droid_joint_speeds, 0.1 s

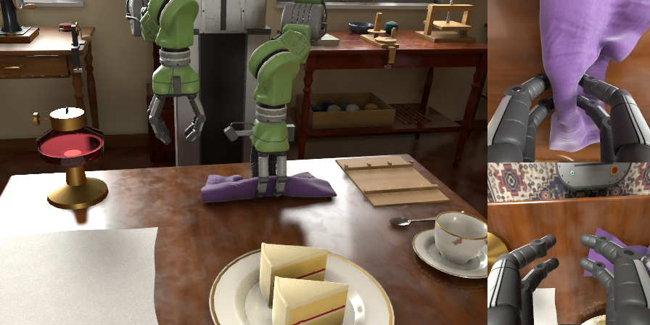R joints -7 -43 57 93 128 137 47, 345 -163 865, 0 0 -100, 3 100 0, 31, tips 18 -24 146, 18 23 146, -18 23 146, -18 -23 147. L joints -28 -12 49 54 35 -109 61, 445 9 778, 3 0 -100, -100 3 -3, 14, tips 18 14 147, 18 -16 147, -18 -16 147, -18 15 148. Torso joints 747. Base. Camera 1274 -225 1247, -88 20 -43, 20 98 3

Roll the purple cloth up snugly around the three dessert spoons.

[0.00, 0.00, 0.00, 0.01, 0.00, 0.00, 0.00, 0.76, 0.000, 0.000, 0.000, 0.000, 0.000, 0.000, 0.000, 0.000, 0.000, 0.000, 0.000, 0.000, -0.24, -0.68, 0.13, 0.86, -0.71, 0.62, -0.05, 1.00, 0.000, 0.000, 0.000, 0.000, 0.000, 0.000, 0.000, 0.000, 0.000, 0.000, 0.000, 0.000, 0.000, 0.000, 0.000, 0.00]
